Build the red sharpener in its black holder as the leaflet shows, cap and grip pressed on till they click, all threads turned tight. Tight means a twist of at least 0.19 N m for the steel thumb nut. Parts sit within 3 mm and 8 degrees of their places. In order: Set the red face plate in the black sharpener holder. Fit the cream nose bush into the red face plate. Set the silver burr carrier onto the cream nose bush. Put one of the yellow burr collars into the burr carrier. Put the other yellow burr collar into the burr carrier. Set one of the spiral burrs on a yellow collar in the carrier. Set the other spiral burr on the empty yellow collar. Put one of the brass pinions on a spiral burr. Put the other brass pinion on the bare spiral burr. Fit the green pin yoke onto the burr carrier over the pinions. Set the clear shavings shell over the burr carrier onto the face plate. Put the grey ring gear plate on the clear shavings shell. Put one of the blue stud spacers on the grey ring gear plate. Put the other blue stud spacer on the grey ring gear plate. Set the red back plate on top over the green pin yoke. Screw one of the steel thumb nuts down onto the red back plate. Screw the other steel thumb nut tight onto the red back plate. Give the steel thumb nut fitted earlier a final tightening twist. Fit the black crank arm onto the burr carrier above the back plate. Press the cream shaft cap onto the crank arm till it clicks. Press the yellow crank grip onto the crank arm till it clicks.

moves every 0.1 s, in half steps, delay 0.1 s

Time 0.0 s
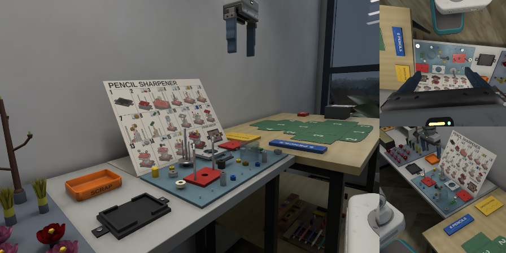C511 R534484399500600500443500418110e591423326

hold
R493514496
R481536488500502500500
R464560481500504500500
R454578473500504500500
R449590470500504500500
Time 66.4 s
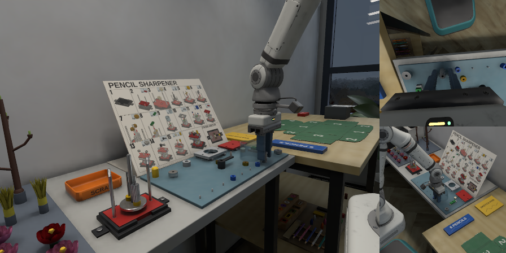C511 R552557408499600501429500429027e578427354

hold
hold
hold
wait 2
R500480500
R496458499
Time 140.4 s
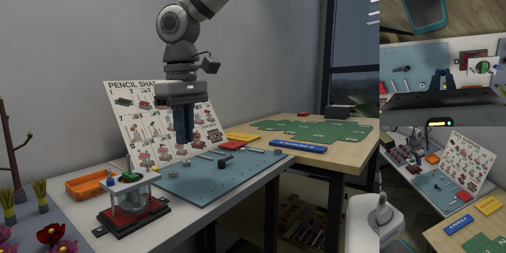C511 R493532365500600501429500430012e569426336

R431496452
R445502462
R462510474
R476518482
R488514492
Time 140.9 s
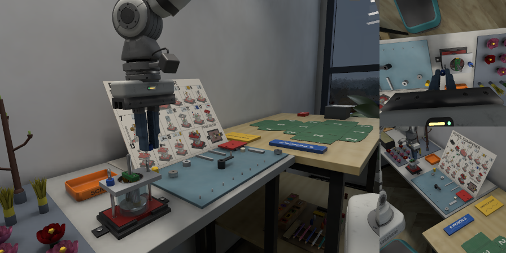C511 R478532355500600500429500430012e557429335

hold
hold
hold
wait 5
R500504500
R500508500
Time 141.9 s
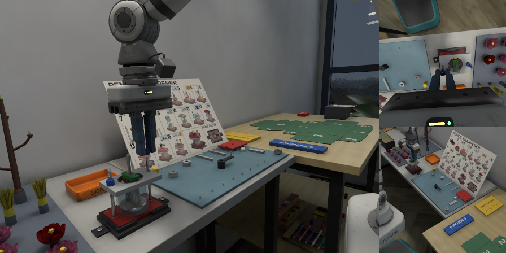C511 R477533355499600500429500430012e555430335

R500510500
R501510498
R502512499
R502514501
R501514502
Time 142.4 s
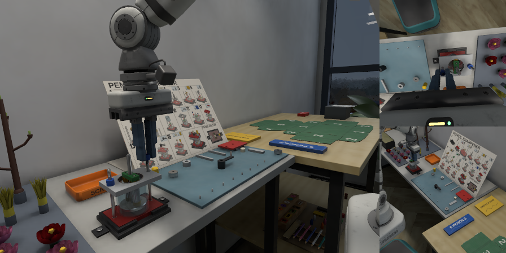C511 R477536355499600500429500430012e554430335

R502512501
R501508498
R497504497
R498506499
R500508500
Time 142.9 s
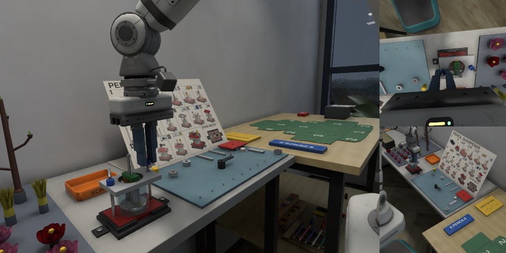C511 R477539354499600500429500430012e553431336

R502510501
R500514500
R500514500
R500510500
hold
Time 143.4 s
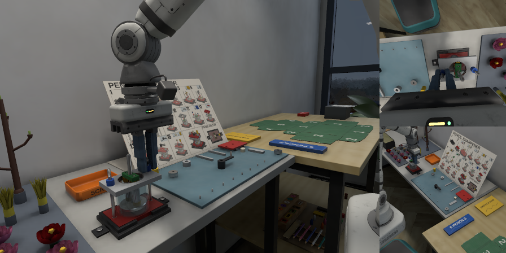C511 R477542355499600500429500430012e552431336

hold
hold
R500500500500500500510
hold
hold
hold
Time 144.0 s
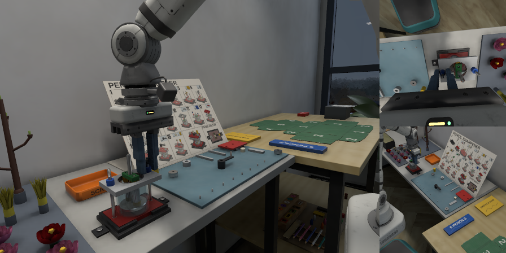C511 R477542355499600500429500430021e551431336

hold
hold
R500474500
R503448503
R516436522
R528442546
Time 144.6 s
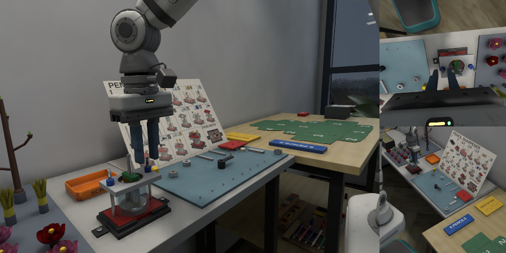C511 R477535355499600500429500430022e554430336

R541470571
R552498585500500500540
R556518590500500500540
R556524590500500500540
R554526590501500498540
